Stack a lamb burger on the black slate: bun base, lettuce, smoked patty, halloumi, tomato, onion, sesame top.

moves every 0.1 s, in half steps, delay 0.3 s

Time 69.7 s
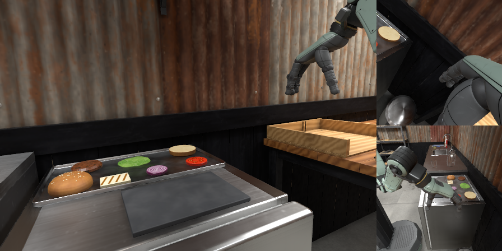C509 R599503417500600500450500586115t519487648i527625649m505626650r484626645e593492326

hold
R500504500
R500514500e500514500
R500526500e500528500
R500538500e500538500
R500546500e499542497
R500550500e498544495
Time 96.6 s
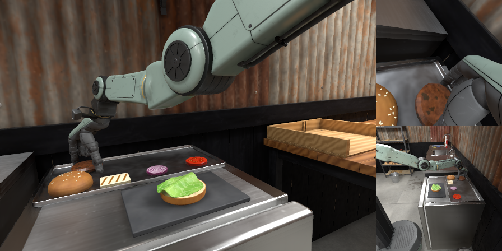C509 R421554411500600500414500551071t519495649i520618650m508552589r486549580e510489340

Rt500507500i500492500
Rt500509500i500490500
Rt500509500i500496500
Rt500502500i500496500
Rt500503500i500495500
hold
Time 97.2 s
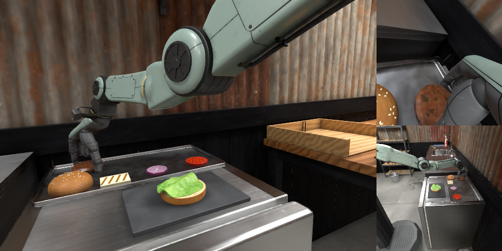C509 R421554411500600500414500551059t520503649i520610650m508552589r486549580e510489340

hold
Rt500504500
Ri500499500
hold
Ri500494500r500500499
Rt500509501i501488501m500500497r500500497
Rt500515501i501483501m500500496r500500496
Rt500516500i501483500
Ri501484500m500500496r500500497
Rm500500496r500500497
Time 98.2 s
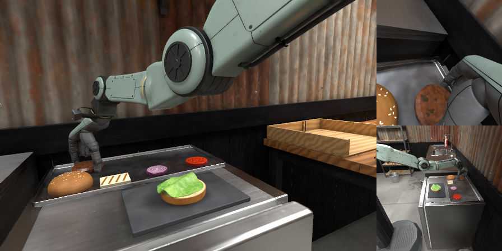C509 R421554411500600500414500551058t520503649i519608650m508552588r486549578e510489340

Rt500515500i501484500r500500497
R500496500m501500496r500501497
R500492500t501515500r500501497
R500482500m500500496r500501497
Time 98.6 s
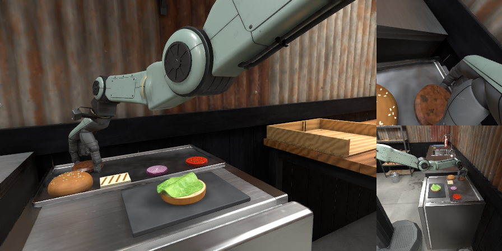C509 R421554411500600500414500551055t519505649i519606650m508552582r486549574e510490340

R500470500r500501497
R500454500i501484500m500501497r500501497
R500444500r500501498
R500446500m500502499r500501499
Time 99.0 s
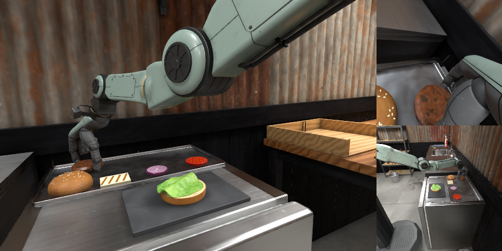C509 R421552411500600500414500551055t520505649i519605650m508552578r486550570e510490339

R501454498
R501472498
hold
hold
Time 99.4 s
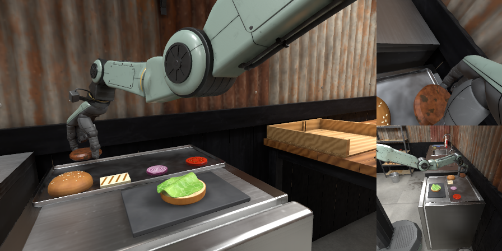C509 R421540411500600500414500551055t520505649i519605650m508554576r486551568e510490339

hold
R516498491
R533498480500502500500
R547502471500504500500
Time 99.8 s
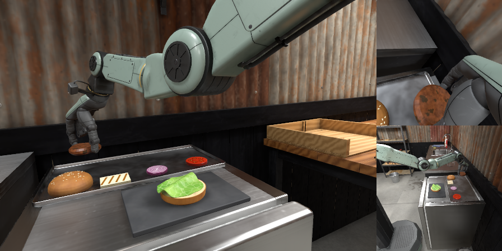C509 R421538411500600500414500551055t520505649i519605650m508554576r486551568e510489340

R556500465500506500500
R562500459498508499500
R567500457498508499500
R572500454498508499500
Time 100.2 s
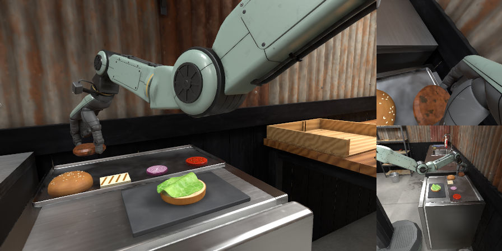C509 R428538407500600501415500553055t520505649i519604650m508554576r486551568e517504334

R578500450499510497500
R583500448499512497500
R587502445499512497500
R589502444499512497500
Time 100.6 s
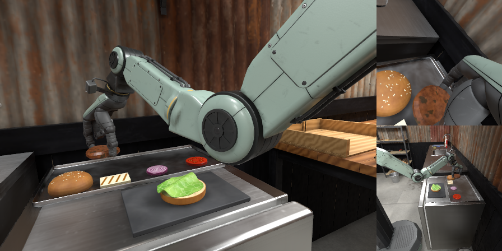C509 R444538397499600500419499559055t520505649i519604650m508554576r486551568e527518325

R589500444499512497500t500515500
R590500442496512499500
R590502442496512499500
R589502444499510497500
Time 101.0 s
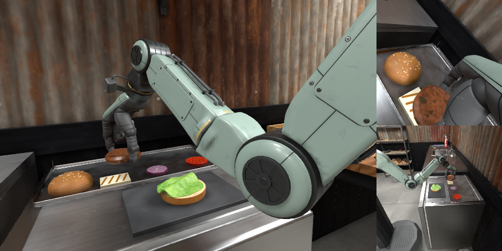C509 R463538385499600501425499566055t520505649i519604650m508554576r486551568e539530313

R586500447499510497500
R581502449497508497500
R571508454
R559514462
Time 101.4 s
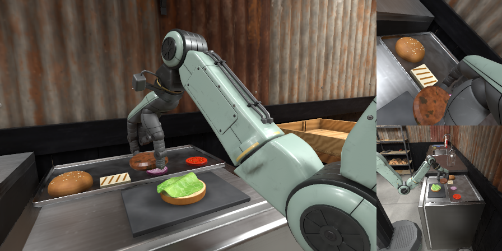C509 R482538372499600501431498572055t519505649i519604650m508554576r486551568e551538302

R541526475
R525536486
R509534493
R503526499
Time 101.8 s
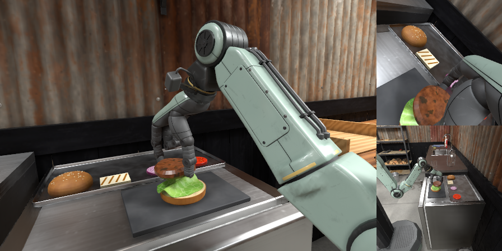C509 R497540362499600500433499574055t519505649i519604650m508554576r486551568e561542292

R500512500t500510500i501491500m500499503r500499502
Rt500500501i500502501m500498509r500497507
R500500500t500493500i500509500m500499508r500498508
Rt500493500i500509500m500499509r500499507
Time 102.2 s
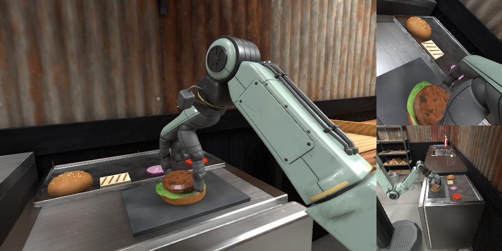C509 R499547361500600500433500574055t519505649i519604650m508554576r486551568e564543289

Rt500494499i500507499m500500506r500500506
Rt500498500i500503500
hold
Ri500499500
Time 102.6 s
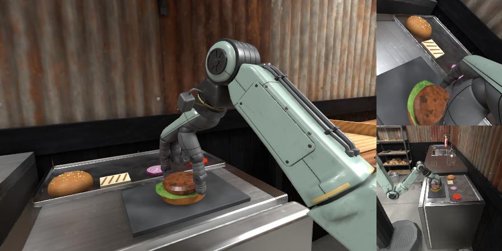C509 R499547361500600500433500574066t519498649i519614650m508552587r486549577e564543289

hold
hold
R497480501i500499500
R490460505500502500500t500504500i500496500
R465454519500510500500t500507500i500492500
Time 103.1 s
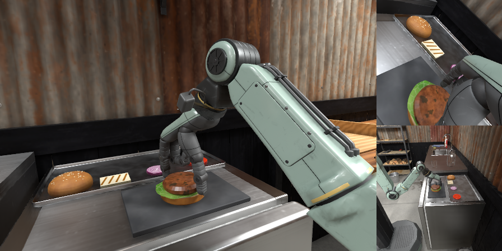C509 R499547361500600500433500574067t519497649i519615650m508553589r486549580e564543289

R439462531500520500500t500510500i500490500
R421480539500528500500t500510499i500490497
R416494543500534500500t500509496i500490492
R418502542502536501500t500509490i501490487
